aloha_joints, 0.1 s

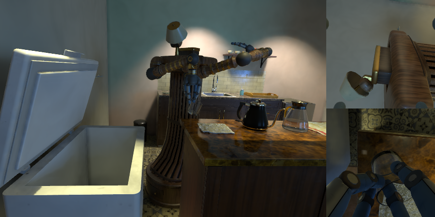R joints -42 89 -69 63 79 -106 -1, 339 498 1187, -1 4 -100, -24 97 4, 0, tips 0 -4 175, 32 4 189, 0 15 183, -26 2 189. L joints 101 109 82 82 160 -95 131, -394 373 1586, 19 -98 2, -77 -16 -62, 195, tips 0 110 179, 110 0 179, 0 -110 179, -110 0 179. Torso joints 365. Camera 1346 1368 1398, -64 -74 -21, -76 64 4
[1.766, 1.908, 1.431, 1.425, 2.790, -1.650, 2.294, 1.00, 0.000, 0.110, 0.179, 0.110, 0.000, 0.179, 0.000, -0.110, 0.179, -0.110, 0.000, 0.179, -0.731, 1.559, -1.210, 1.094, 1.385, -1.841, -0.025, 0.00, 0.000, -0.004, 0.175, 0.032, 0.004, 0.189, 0.000, 0.015, 0.183, -0.026, 0.002, 0.189, 0.365]

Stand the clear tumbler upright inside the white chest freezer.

[1.769, 1.913, 1.428, 1.417, 2.786, -1.654, 2.288, 1.00, 0.000, 0.110, 0.179, 0.110, 0.000, 0.179, 0.000, -0.110, 0.179, -0.110, 0.000, 0.179, -0.628, 1.607, -1.302, 1.172, 1.498, -1.810, 0.135, 0.00, 0.000, -0.004, 0.175, 0.031, 0.006, 0.189, 0.000, 0.006, 0.179, -0.025, 0.004, 0.188, 0.360]
